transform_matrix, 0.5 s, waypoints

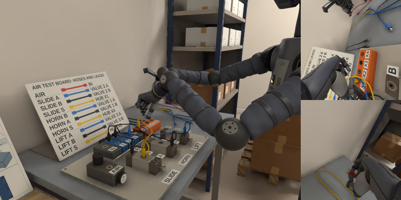R 702 -416 910, 35 -6 -94, 5 -100 8, 0, tips 17 38 106, 18 59 108, 7 45 63, -10 43 56, -22 42 51. L 651 49 932, 38 18 -90, -52 85 -5, 11, tips 17 -29 106, 17 -66 108, 6 -43 77, -10 -40 66, -22 -39 60. Base. Camera 449 938 1251, 18 -95 -25, -98 -19 0
right matrix: 0.936 0.050 0.349 0.702 0.074 -0.996 -0.056 -0.416 0.345 0.078 -0.935 0.910; gripper: 0.000; thumb: 0.017 0.038 0.106; index: 0.018 0.059 0.108; middle: 0.007 0.045 0.063; ring: -0.010 0.043 0.056; little: -0.022 0.042 0.051
left matrix: -0.764 -0.519 0.383 0.651 -0.487 0.853 0.185 0.049 -0.423 -0.046 -0.905 0.932; gripper: 0.011; thumb: 0.017 -0.029 0.106; index: 0.017 -0.066 0.108; middle: 0.006 -0.043 0.077; ring: -0.010 -0.040 0.066; little: -0.022 -0.039 0.060
base: 0.000 0.000 0.000

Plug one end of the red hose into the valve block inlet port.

right matrix: 0.856 0.414 0.311 0.682 0.433 -0.902 0.009 -0.391 0.284 0.127 -0.950 0.921; thumb: 0.020 0.057 0.093; index: 0.022 0.039 0.095; middle: 0.007 0.044 0.063; ring: -0.010 0.043 0.055; little: -0.021 0.041 0.051
left matrix: -0.902 -0.302 0.310 0.620 -0.336 0.940 -0.061 0.031 -0.273 -0.158 -0.949 0.972; gripper: 0.012; thumb: 0.017 -0.028 0.106; index: 0.017 -0.067 0.108; middle: 0.006 -0.043 0.074; little: -0.021 -0.039 0.060
